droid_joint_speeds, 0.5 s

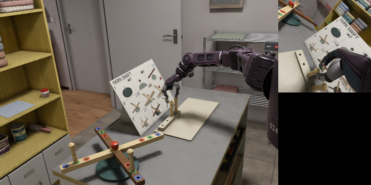R joints 106 114 -113 59 118 -53 -53, 204 -691 145, 1 0 -100, 97 -23 1, 31, tips 13 17 105, 20 62 105, 6 61 105, -8 34 55, -18 33 50. Torso joints 741. Base. Camera 532 480 666, -13 -92 -38, -98 17 -7

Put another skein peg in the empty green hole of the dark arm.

[0.03, -0.01, -0.05, -0.02, 0.02, 0.02, -0.03, 0.61, 0.000, 0.000, 0.000, 0.000, 0.000, 0.000, 0.000, 0.000, 0.000, 0.000, 0.000, 0.000, 0.000, 0.000, 0.000, 0.000, 0.000, 0.000, 0.000]
